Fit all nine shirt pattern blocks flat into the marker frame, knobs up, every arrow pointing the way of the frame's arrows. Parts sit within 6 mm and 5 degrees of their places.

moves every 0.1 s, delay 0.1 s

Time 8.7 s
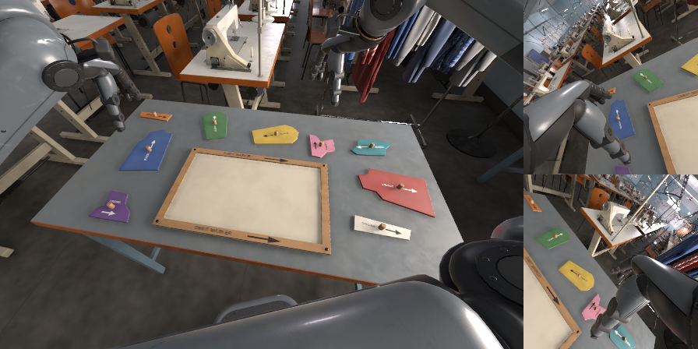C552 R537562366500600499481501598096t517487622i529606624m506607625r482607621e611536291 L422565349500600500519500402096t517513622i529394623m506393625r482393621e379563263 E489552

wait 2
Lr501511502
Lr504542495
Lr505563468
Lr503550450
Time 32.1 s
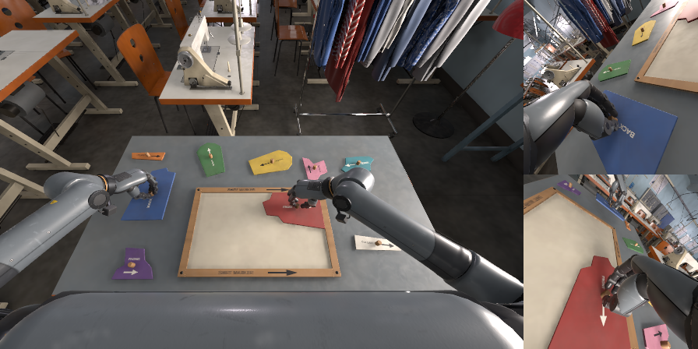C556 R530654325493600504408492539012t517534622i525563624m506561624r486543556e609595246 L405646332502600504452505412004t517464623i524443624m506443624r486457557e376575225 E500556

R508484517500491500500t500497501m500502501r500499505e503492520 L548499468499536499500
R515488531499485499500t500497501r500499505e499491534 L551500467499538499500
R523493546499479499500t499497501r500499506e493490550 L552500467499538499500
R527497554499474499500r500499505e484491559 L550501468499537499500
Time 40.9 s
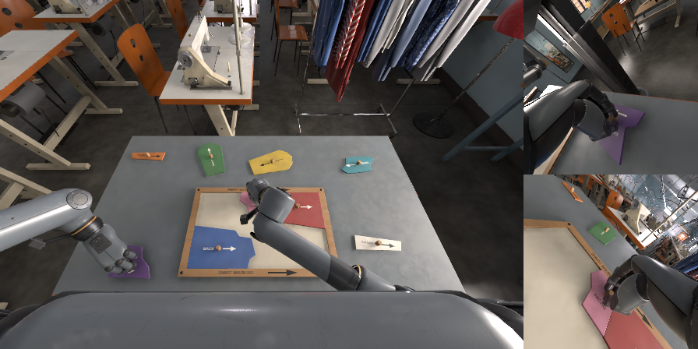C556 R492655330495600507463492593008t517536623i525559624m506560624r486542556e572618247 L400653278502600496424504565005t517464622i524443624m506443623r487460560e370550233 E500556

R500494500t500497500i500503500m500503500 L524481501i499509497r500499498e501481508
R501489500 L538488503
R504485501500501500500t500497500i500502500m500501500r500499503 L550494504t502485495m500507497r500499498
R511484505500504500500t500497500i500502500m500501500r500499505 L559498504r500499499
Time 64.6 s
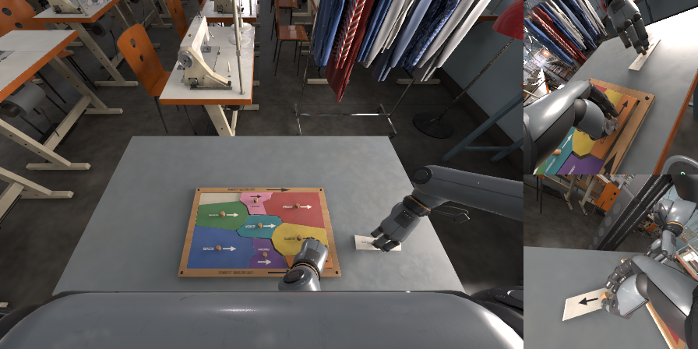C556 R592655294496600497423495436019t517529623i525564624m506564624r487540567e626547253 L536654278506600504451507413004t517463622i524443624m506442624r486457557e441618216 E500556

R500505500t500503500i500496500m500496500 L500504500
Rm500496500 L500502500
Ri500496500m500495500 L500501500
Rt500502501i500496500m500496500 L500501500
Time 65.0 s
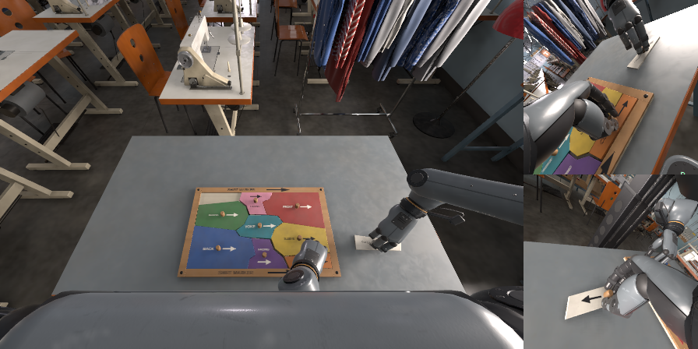C556 R592658294496600497423495436014t517531623i525561624m506561624r487540567e625549253 L536655278506600504451507413004t517463622i524443624m506442624r486457557e441618218 E500556

Rt500502501m500497500
R500500500t500503500
Rt500505498i500498499m500498499
Rt502517494i499492497m500492496r500500498
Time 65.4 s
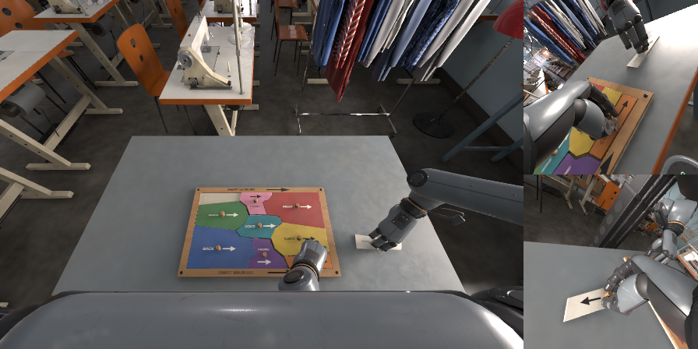C556 R592658294496600497423495436009t517533624i524558625m506558625r487540567e625549253 L536656278506600504451507413004t517463622i524443624m506442624r486457557e441618218 E500556

Rt503525490i499487495m500488494r500500497 Lt501488496i500506498m500507497
Lt500496499i500502499m500502499
Rm500488494r500500497 L500499500t500501500i500499500m500499500
Rt502521492i499489496r500500497 Lt500501500i500499500m500499500
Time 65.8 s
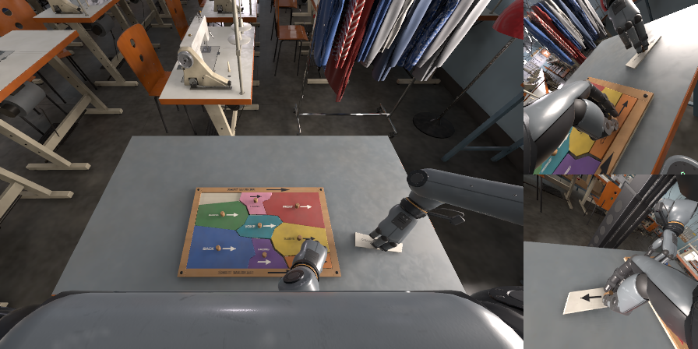C556 R592658294496600497423495436003t517536623i524556624m506556624r487541564e625549253 L536656278506600504451507413004t517463623i524443624m506442624r486457557e441618218 E500556

R500499500t502519492i499490496m500489495r500500497 L500498500t500502500i500498500m500498500
R500495500t502517493i499491496m500490495r500500497 L499497500t500502500i500498500m500498500
R500490500t501516494i499492497m500491496 L499494500t500503500i500496500m500496500
R499483500t501514495i499493497m500492496r500501497 L499489500
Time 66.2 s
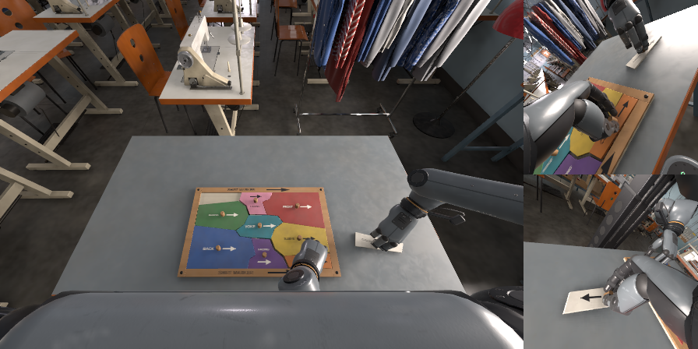C556 R592658294496600497423495436003t517536623i524556624m506556624r487541561e625549253 L536655279506600504451507413009t517466623i525441624m506440624r486457557e441618217 E500556

R496477501 L497484501t500502500i500497500m500498500r500501503
R488477503t501513496 L489483504t500502500i500498500r500501505
R479480506r500501499 L479484509t500502500i500498500m500499500r500501505
R465487510500499500500 L465488516r500501505
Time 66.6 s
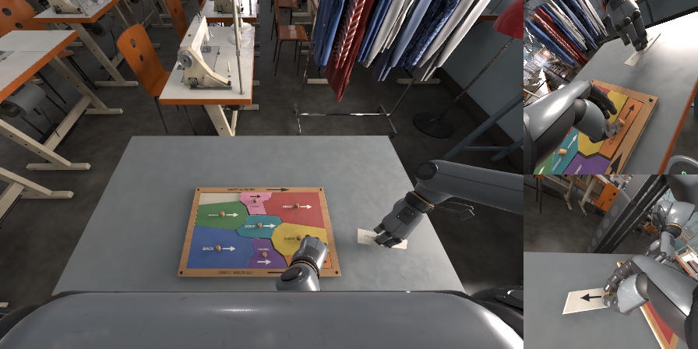C556 R589648295496600498423496436004t517536623i524556624m506556624r487542557e625543252 L534649280506600505451507413016t517469623i525437624m506436624r487458559e440618217 E500556

R453494515500498500500 L453492522r500501505
R445499517 L445494525t500501500r500501504
R441500518500498500500e493529527 L441495527500500501500e457491505
R440500518500498500500e489530531 L440495528e455487507
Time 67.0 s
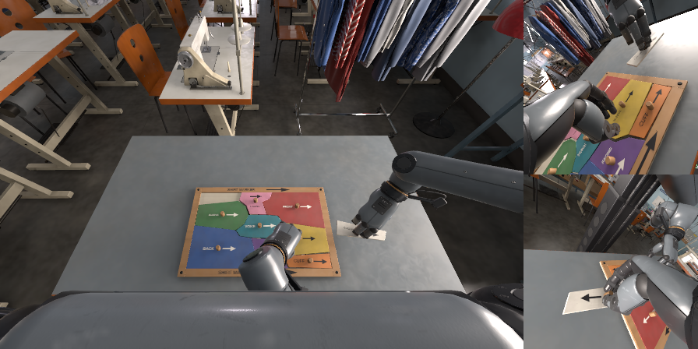C556 R571645300497600497425496434004t517536623i524556624m506556624r486542557e625549257 L515645288506600504451507413018t517470623i525436624m506435624r487459566e427616216 E500556

R440500519500498500500e485532533 L439495528e457484505
R440500518e480532534 L439495527e458481504
R439500518501499501500e475530535 L439495527500500501500e458477505
R439500518501498501500e470527536 L440494528
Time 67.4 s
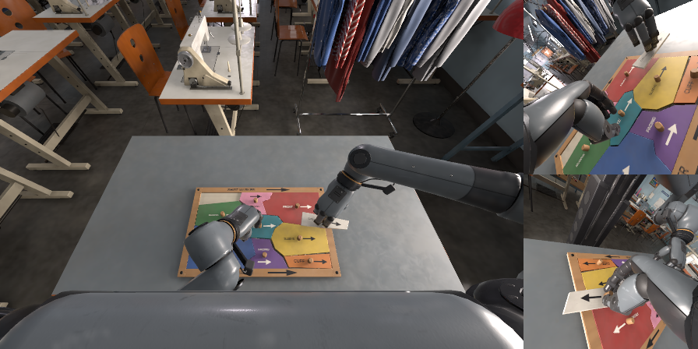C556 R544645308497600496427495432004t517536623i524556624m506556624r486542557e618563272 L488643300505600504451506413019t517471623i525436624m506435624r487460566e407609219 E500556

R440500519 L440494528
R440500519500498500500 L439495527500499501500
R440500518 L439495527
R440499518501499501500 L440495527500500501500
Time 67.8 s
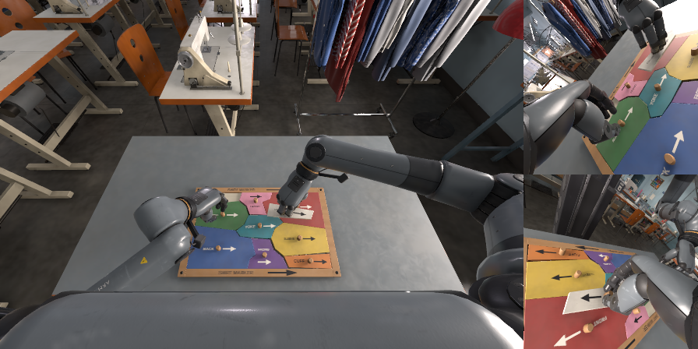C556 R521645316497600496428495430004t517536623i524556624m506556624r486542557e602575288 L465641311505600504450506413019t517471623i525436624m506435624r487460566e390596221 E500556

R440499518501498501500e451509529 L440495527
R440500518e446506527 L440495527
R440500519501499501500e443504523 L440494527
R441500518501498501500 L442494526500500501500
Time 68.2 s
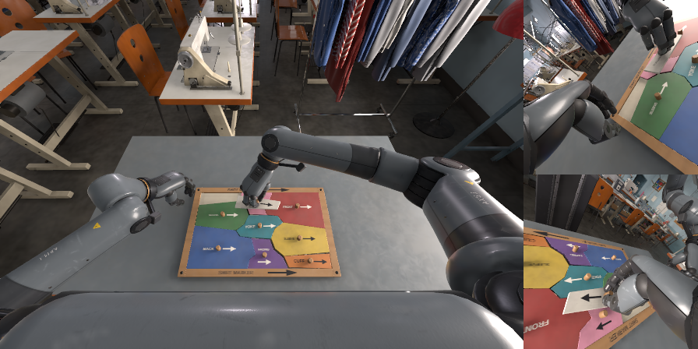C556 R491645325497600496431495428004t517536623i524556624m506556624r486542557e580580301 L435639325504600504451505413019t517471623i525436624m506435624r487460566e378580225 E500556

R443500518501498501500 L446495525
R451503516 L456496520
R461506512501499501500 L468497515
R476510508 L481498508
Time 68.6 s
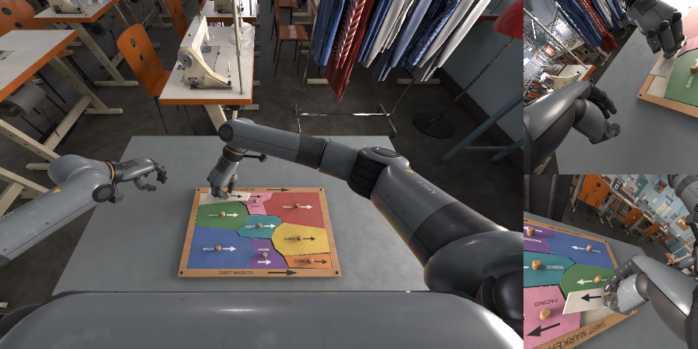C556 R466646332497600496433495426004t517536623i524556624m506556624r486542557e553580307 L412637336503600504450504413019t517471623i525436624m506435624r487460566e373567231 E500556

R488513505 L492498503
R496511503 L498499501
R500508501
R501505500500500500500
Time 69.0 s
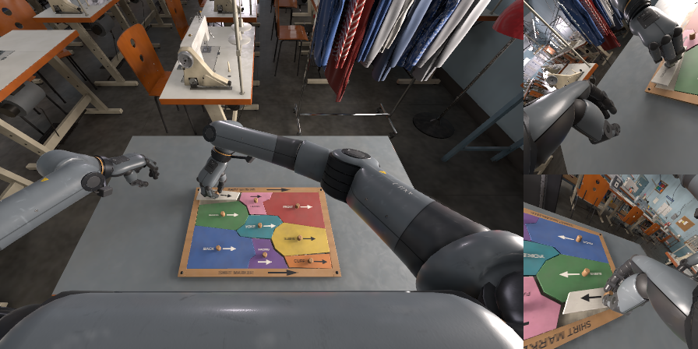C556 R458650334497600497433495426004t517536623i524556624m506556624r486542557e542580306 L406636339502600504451504413019t517471623i525436624m506435624r487460566e372566233 E500556

hold
Rt500514495i500494498
hold
hold
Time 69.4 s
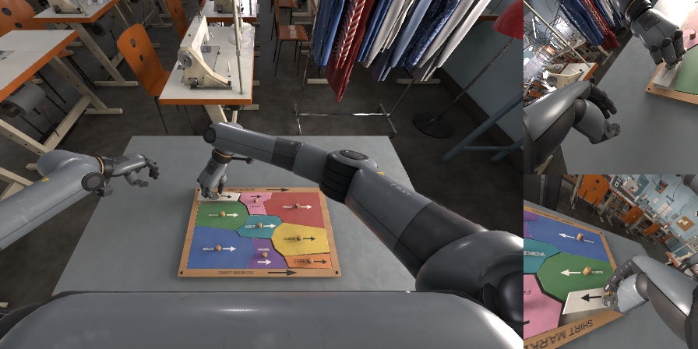C556 R458652334497600496433495426004t517536623i524556624m506556624r486542557e541580305 L406636339502600504451504413019t517471623i525436624m506435624r487460566e372566233 E500556

hold
R501500501500496500500
R501501501500492500500
R501502501501492500500
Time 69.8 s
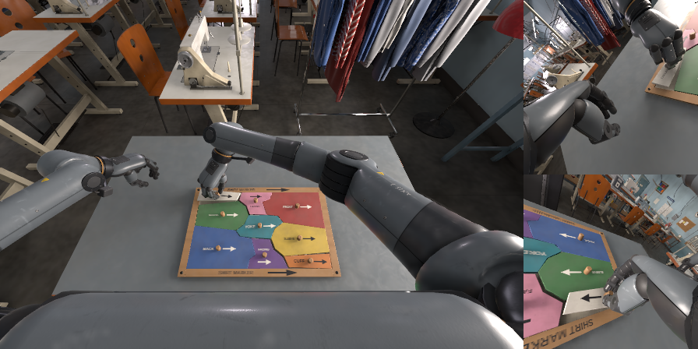C556 R458652334497600496434495425004t517536623i524556624m506556624r486542557e540580305 L406636339502600504451504413019t517471623i525436624m506435624r487460566e372566233 E500556

R501503500501493500500
R501505500
R500506500
R500507500
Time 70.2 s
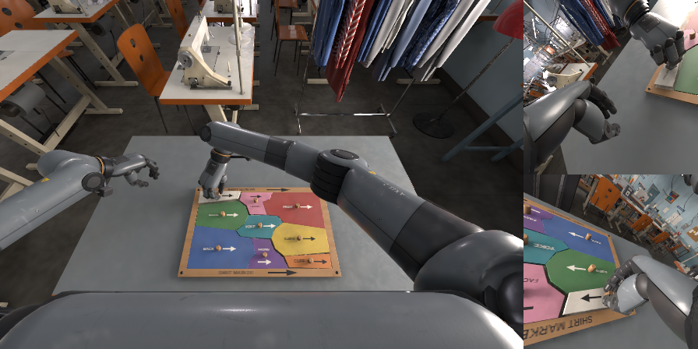C556 R459653335497600497443496418004t517536623i524556624m506556624r486542557e536579305 L406636339502600504451504413019t517471623i525436624m506435624r487460566e372566233 E500556

R500507500
R500504500
R500502500
R500501500
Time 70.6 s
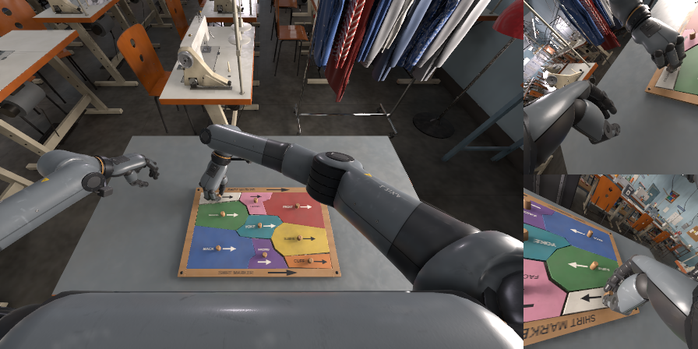C556 R459656335497600497443496418004t517536623i524556624m506556624r486542557e534580304 L406636339502600504451504413019t517471623i525436624m506435624r487460566e372566233 E500556

hold
hold
Rt501510496i500495498m500494497
Rt500504499i500498499m500498499
Rt500499500i500501500m500501500
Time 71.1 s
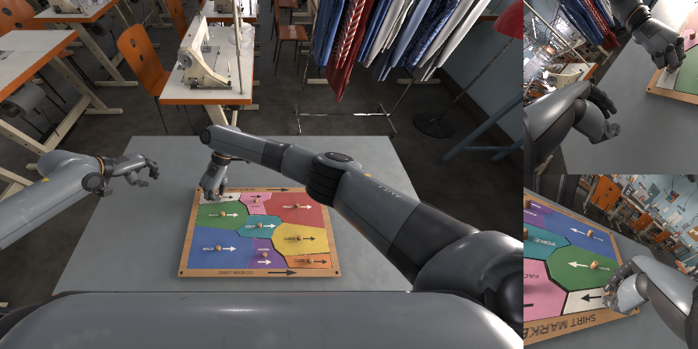C556 R459656335497600497443496418004t517536623i524556624m506556624r486542557e533580304 L406636339502600504451504413019t517471623i525436624m506435624r487460566e372566233 E500556

R500499500t500499500i500502500m500501500
R500496500t500498500i500502500m500502500
R501493500t500498500i500502500m500502500
R502488500t500496500i500504500m500504500
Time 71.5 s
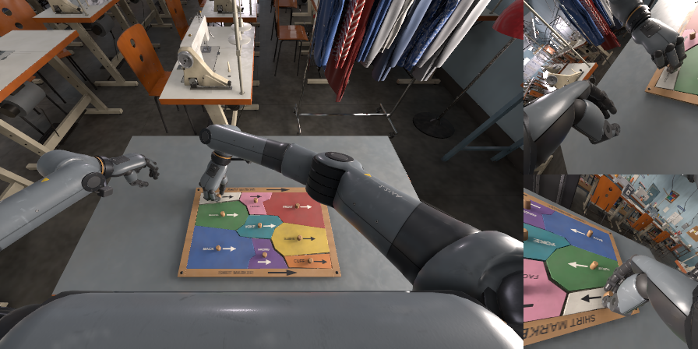C556 R459655335497600497443496418009t517533623i525558624m506558624r486542557e534580304 L406636339502600504451504413019t517471623i525436624m506435624r487460566e372566233 E500556

R504483500500501500500t500497500i500504500m500505500r500499502e515494508
R511482502500503500500i500504500r500499505
R521483504500506500500r500499505
R536488507499510500500i500502500r500499506
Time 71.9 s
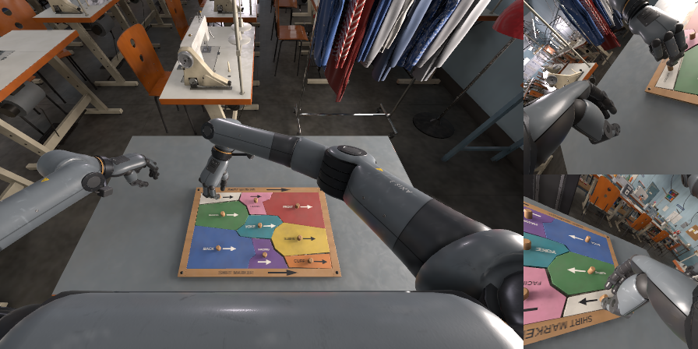C556 R461649335497600498441496419017t517530623i525562624m506563624r487541559e541578307 L406636339502600504451504413019t517471623i525436624m506435624r487460566e372566233 E500556

R548492509499513500500i500501501r500499505
R556495511500516500500i500501501e562501494
R560495512500517500500r500500502e562497489
R562496511499517500500e558496484
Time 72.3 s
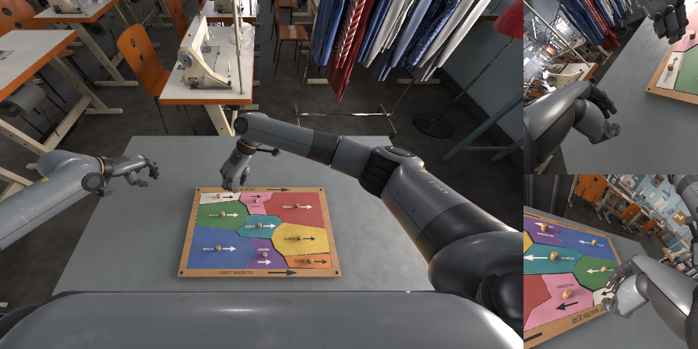C556 R480645339497600498427496432018t517530623i525564625m506564624r487540566e566579306 L406636339502600504451504413019t517471623i525436624m506435624r487460566e372566233 E500556

R562496511499517500500e554495480
R561495512499517500500e549493477
R561495512500517500500e544491475
R561496511500517500500e539489475
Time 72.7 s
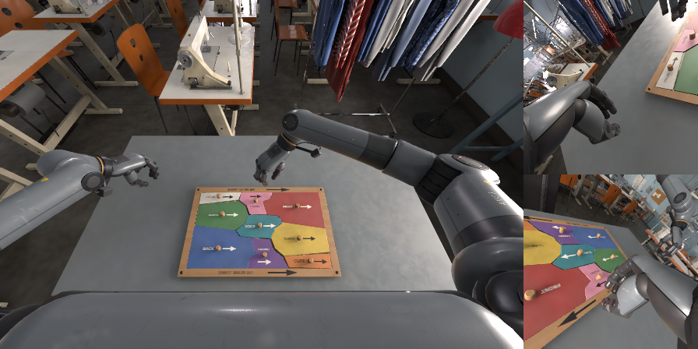C556 R508642345496600499411496454018t517530623i525565625m506564624r487540566e590576298 L406636339502600504451504413019t517471623i525436624m506435624r487460566e372566233 E500556

R561496511499517500500e535488474
R561496512499518500500e531486475
R561495512500518500500
R561495512500517500500
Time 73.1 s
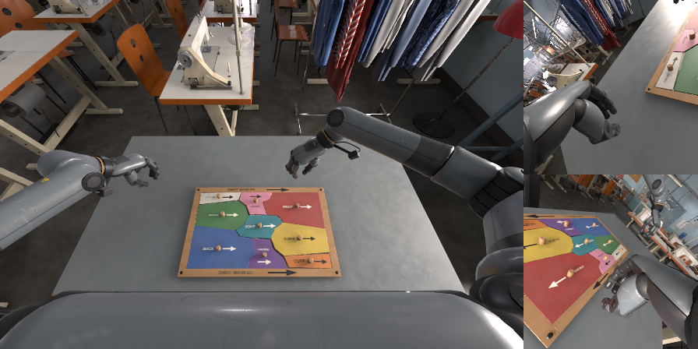C556 R535641350495600499402495480018t517530623i525565625m506564624r487540566e606571286 L406636339502600504451504413019t517471623i525436624m506435624r487460566e372566233 E500556

R561495512500517500500
R561495512500517499500
R561496511500517499500
R558496511500517500500e510489487
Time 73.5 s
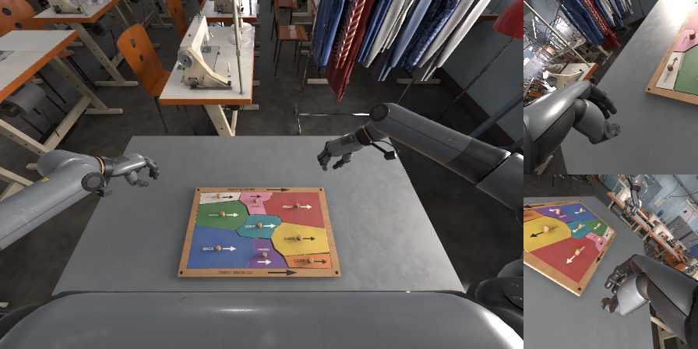C556 R562639355496600501400496506018t517530623i525565625m506564624r487540566e615566276 L406636339502600504451504413019t517471623i525436624m506435624r487460566e372566233 E500556

R555496511500516500500e507491492
R545496509500512500500e505492493
R533498505500509500500
R520498504500506500500
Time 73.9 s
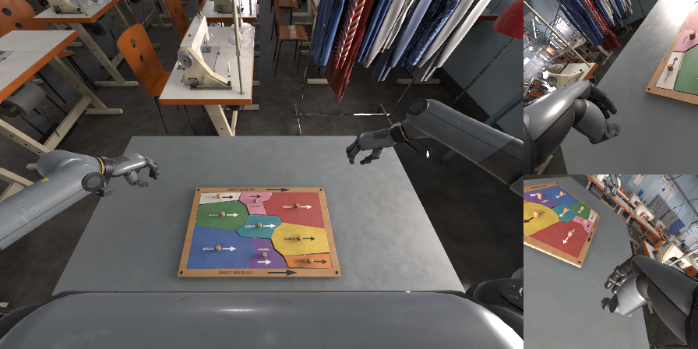C556 R585637360495600502404495529018t517530623i525565625m506564624r487540566e618562272 L406636339502600504451504413019t517471623i525436624m506435624r487460566e372566233 E500556

R509499502
R503500501500501499500
R500500500
hold
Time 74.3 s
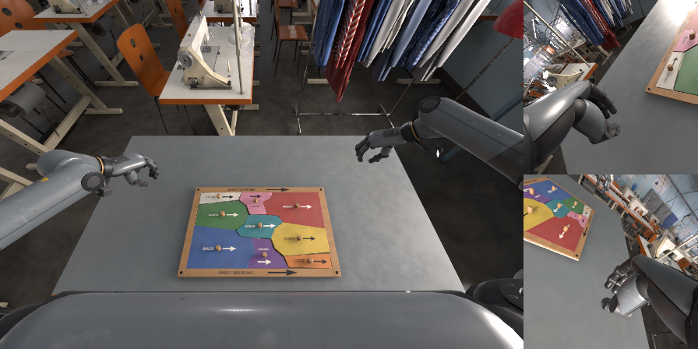C556 R591636361496600502406495534018t517530623i525565625m506564624r487540566e618561271 L406636339502600504451504413019t517471623i525436624m506435624r487460566e372565233 E500556

hold
hold
hold
hold
